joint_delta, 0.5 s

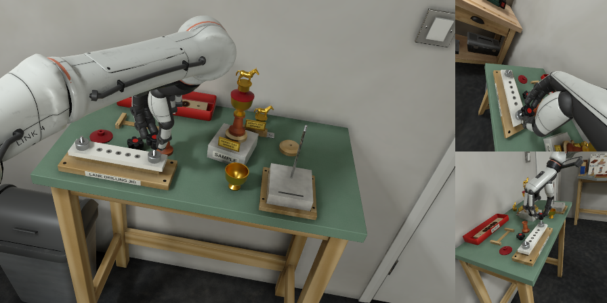R joints 19 32 64 10 91 -108, 717 -83 977, 0 0 -100, 56 83 0, 31, tips 21 38 176, 34 90 178, 9 91 177, -14 60 80, -31 60 72. Torso joints 370. Camera 79 -402 1513, 76 18 -62, 31 -94 11

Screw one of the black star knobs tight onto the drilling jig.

R499499512507488500485t501515496i499491498m500495498r500500500l501500500
